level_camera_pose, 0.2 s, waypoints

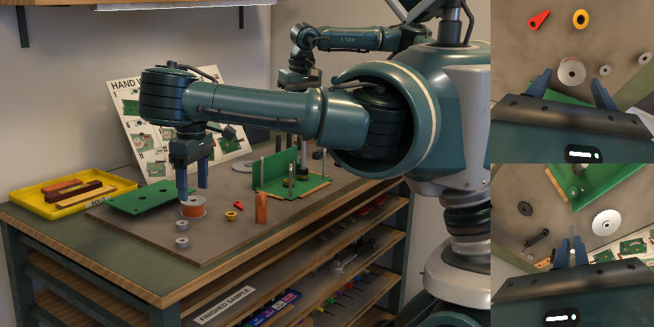R 137 318 1394, -6 99 14, -88 1 -48, 11. L -117 417 1079, 0 100 -1, -43 -1 -90, 74. Base. Camera 490, 0 32 95, 100 0 0
R534580599494599514412501452011 L471604520500600499457499410074 B500500500

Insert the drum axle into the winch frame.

R532581584493599514414501449000
